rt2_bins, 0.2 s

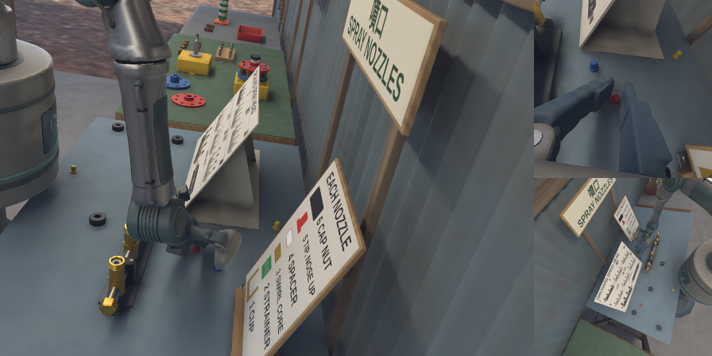R 476 -238 845, 43 62 -66, 85 -52 6, 16. Base. Camera 317 -1025 1460, 29 83 -48, 96 -24 16

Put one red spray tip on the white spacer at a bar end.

0 128 128 128 128 128 128 231 128 128 128
